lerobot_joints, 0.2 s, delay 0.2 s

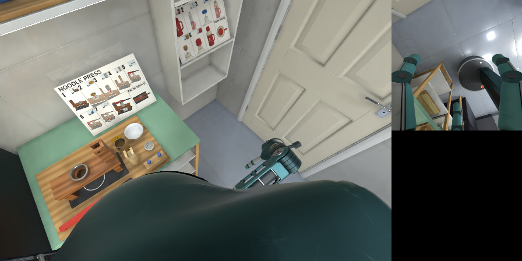R joints 82 11 101 25 -77 140, 188 -420 166, 0 -9 -100, -76 65 -6, 148, tips 0 -84 153, 73 42 153, -73 42 153. Torso joints 836. Base. Camera 96 -29 894, 44 -22 -87, -45 -89 0
{"j1.pos": 81.9, "j2.pos": 11.4, "j3.pos": 101.3, "j4.pos": 25.4, "j5.pos": -76.6, "j6.pos": 139.6, "grip.pos": 100, "thumb_x.pos": 0.0, "thumb_y.pos": -84.2, "thumb_z.pos": 152.5, "index_x.pos": 72.7, "index_y.pos": 42.0, "index_z.pos": 152.6, "middle_x.pos": -72.7, "middle_y.pos": 42.0, "middle_z.pos": 152.6, "t1.pos": 836.1, "forward.pos": 0.0, "left.pos": 0.0, "turn_left.pos": 0.0}

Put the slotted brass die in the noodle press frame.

{"j1.pos": 81.6, "j2.pos": 11.3, "j3.pos": 101.5, "j4.pos": 25.2, "j5.pos": -76.5, "j6.pos": 139.9, "grip.pos": 100, "thumb_x.pos": 0.0, "thumb_y.pos": -84.1, "thumb_z.pos": 152.6, "index_x.pos": 72.7, "index_y.pos": 42.0, "index_z.pos": 152.6, "middle_x.pos": -72.7, "middle_y.pos": 42.0, "middle_z.pos": 152.6, "t1.pos": 836.1, "forward.pos": 23.8, "left.pos": -0.3, "turn_left.pos": -0.6}
